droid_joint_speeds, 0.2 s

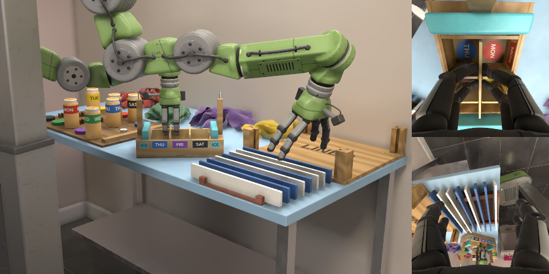R joints 70 16 70 12 131 151 -110, 290 -607 156, 11 33 -94, -95 31 0, 126, tips 18 -74 147, 18 74 147, -18 74 147, -18 -74 147. L joints -34 3 48 54 132 131 22, 472 -69 71, 2 0 -100, 81 58 1, 0, tips 18 7 146, 18 -8 145, -18 -7 147, -18 7 146. Torso joints 757. Base. Camera -864 -1131 532, 79 55 -27, 57 -82 0

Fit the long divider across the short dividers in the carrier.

[0.00, 0.00, -0.01, 0.00, 0.00, 0.00, 0.00, 0.00, 0.000, 0.000, 0.000, 0.000, 0.000, 0.000, 0.000, 0.000, 0.000, 0.000, 0.000, 0.000, 0.00, 0.00, 0.00, -0.01, 0.00, 0.00, 0.00, 1.00, 0.000, 0.086, 0.044, 0.000, -0.123, 0.064, 0.000, -0.139, 0.076, 0.000, 0.130, 0.071, 0.000, 0.000, 0.000, 0.00]
